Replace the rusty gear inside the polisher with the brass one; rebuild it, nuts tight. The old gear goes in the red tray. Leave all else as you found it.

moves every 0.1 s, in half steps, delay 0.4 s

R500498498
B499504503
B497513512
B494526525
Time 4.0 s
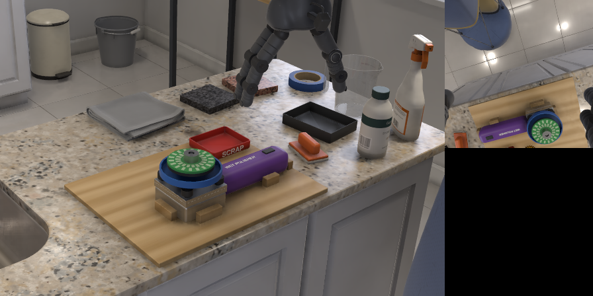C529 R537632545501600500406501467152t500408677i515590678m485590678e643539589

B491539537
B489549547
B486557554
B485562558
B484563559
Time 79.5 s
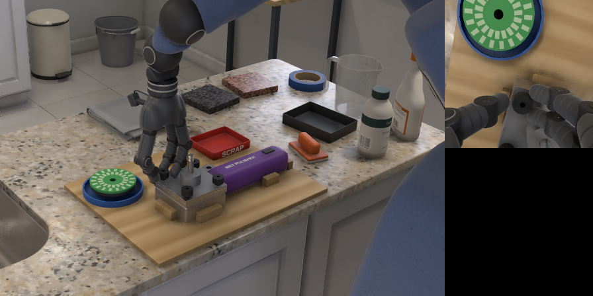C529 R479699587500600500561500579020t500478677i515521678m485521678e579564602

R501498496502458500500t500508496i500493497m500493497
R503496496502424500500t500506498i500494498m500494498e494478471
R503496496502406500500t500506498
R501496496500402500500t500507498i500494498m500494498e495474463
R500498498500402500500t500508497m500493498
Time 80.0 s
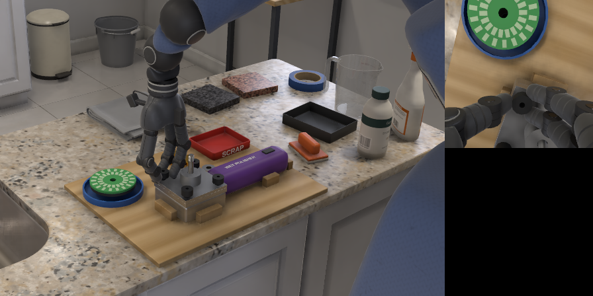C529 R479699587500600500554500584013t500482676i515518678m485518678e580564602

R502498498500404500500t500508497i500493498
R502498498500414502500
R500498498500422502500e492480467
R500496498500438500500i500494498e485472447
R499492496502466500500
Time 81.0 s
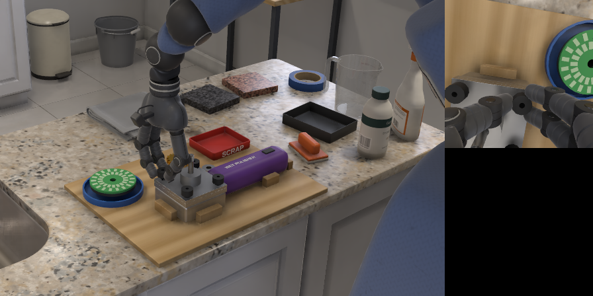C529 R480699587500600500428500570012t500482676i515516678m485517678e577550582

R499496496500500500500
Rt500508497i500495498
R501480496i500494498m500493497e503494490
R501460496e511484481
R501440496500514500500t500507498i500495499m500494498e520480485
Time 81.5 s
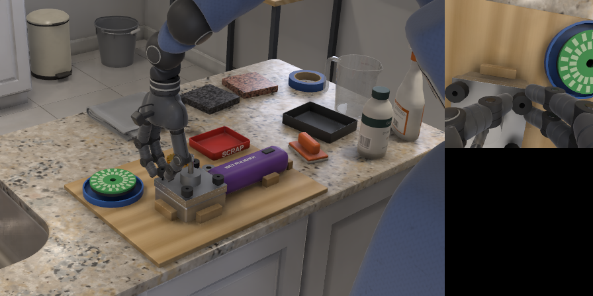C529 R480698587500600500428500570012t500482676i515517678m485517678e577550582

R500432500500532500500
R500440518500560500500
R499456538498586500500t500508497i500495498m500493498e519520551
R498490556498598500500i500494498e510550586
R497526564498594498500e496562590
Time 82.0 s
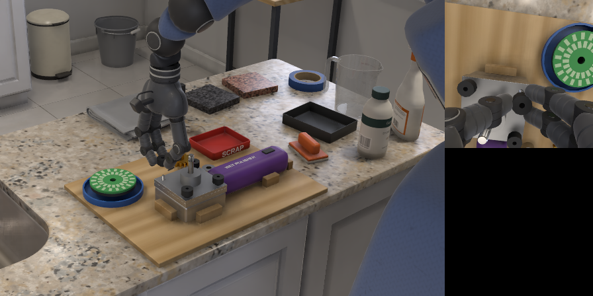C529 R480690587500600500433499574012t500482676i515517678m485517678e580546579

R498552562500592498500m500493497
R497562552502592498500
R499570534502592500500e485580581
R502572518502586500500e488592587
R503568508500572500500
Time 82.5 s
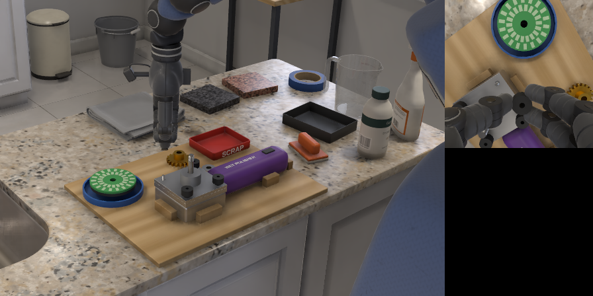C529 R479687600500600499503501600012t500483676i515517678m485517678e586553593

R500560500500552500500
R499548496502532500500
R499540494502514500500
R501530496
R500522498500500500500
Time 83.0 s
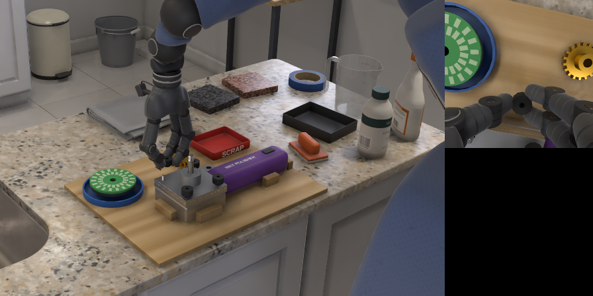C529 R479705608500600499570501572012t500483676i515517678m485517678e583572612

R500512498
R500504498
hold
hold
hold
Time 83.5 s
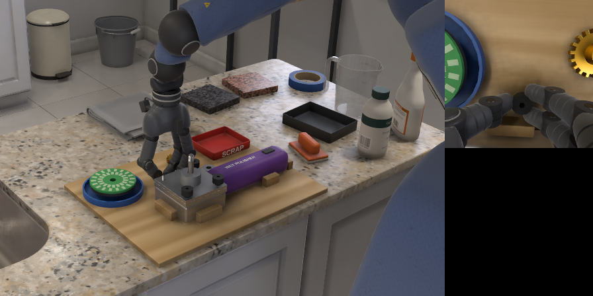C529 R479714607500600500577500564012t500483676i515517678m485517678e580579617

hold
R501498496
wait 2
R501498496500498500500t500507497i500495498m500494498
Rt500503499i500498499m500498499
R501496496500498500500t500499500i500501500m500501500
R500494498t500498500i500502500m500502500
R500486498t500497500i500503500m500503500
R500476498t500496500i500504500m500504500
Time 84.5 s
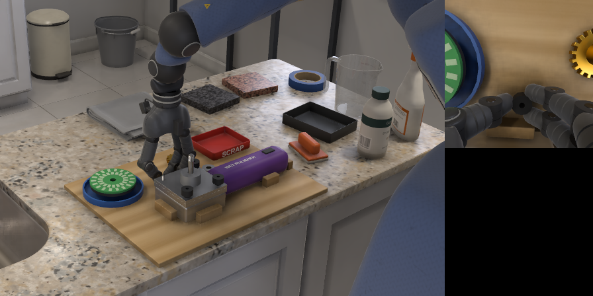C529 R479714607500600500576500565012t500482676i515516678m485517678e580579617

R501464496t500495500i500506500m500506500
R501460496m500504500
R498472498t500497500i500503500m500502500
R498488498
hold
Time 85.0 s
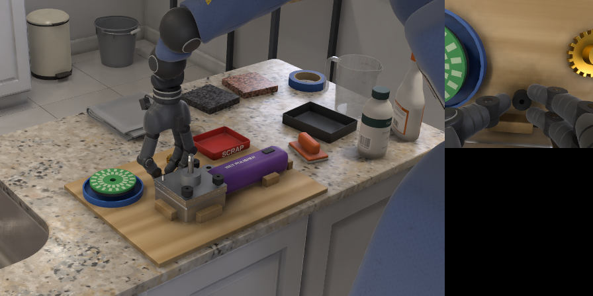C529 R479711607500600500576500566020t500478676i515520678m485521678e581578617

hold
R500478498500540500500t500504500i500496500m500496500
R501458496500580498500t500505500i500495500e509506511
R503446496500602498500m500496500e511506512
R503448494500606498500t500505500i500495500m500495500e512514518
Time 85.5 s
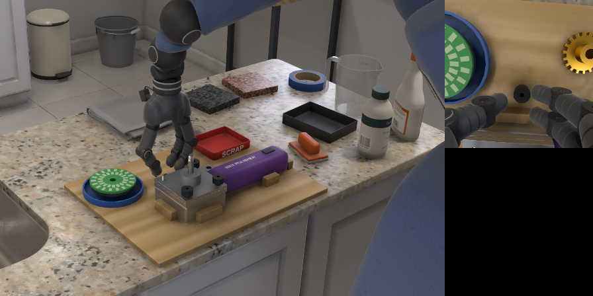C529 R479707607500600500576500566027t500475676i515524678m485524678e582576615

R507450493500608500500t500504500i500496500e514526528
R512452489500606500500t500501500i500499500m500501500e515522524
R516456486500602498500t500503499i500497499m500498499e516514518
R519458480500600498500t500501500i500499500m500498500e514510514
R521462477498598498500t500503499i500498499e516510514
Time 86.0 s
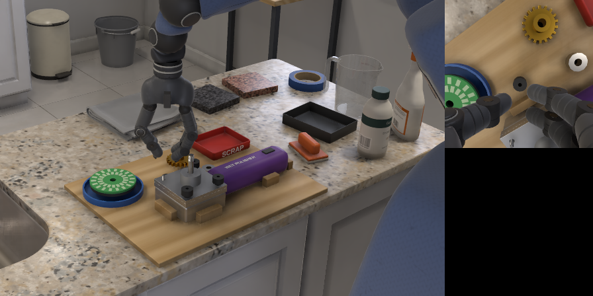C529 R480696607500600500600500496015t500481676i515518678m485519678e585577618

R525468477498596498500t500505498i500496499m500496499e518510515
R529472478500594498500t500509497i500493498m500494498e518510515
R530476476500594498500t500498501i500500501m500500501e518512517
R530478472498592500500t500499501i500501500m500499500e520512517
R530484472498590500500t500494502i500504501m500503501e518510515
